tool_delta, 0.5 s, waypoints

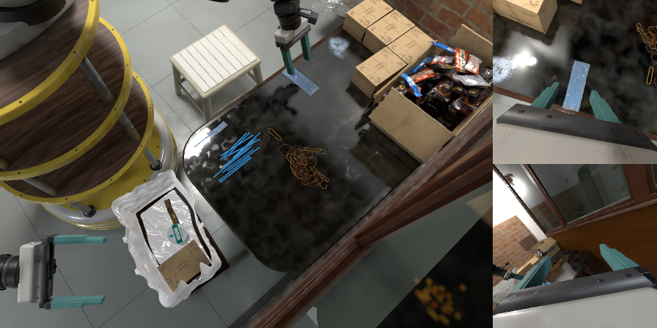R -324 727 65, 99 14 3, -1 32 -95, 110. L 152 918 735, 26 93 -26, -70 0 -71, 70. Camera 1452, -2 92 38, 100 2 0

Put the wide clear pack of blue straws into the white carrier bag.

R500500500500500500500 L519506538499500503485
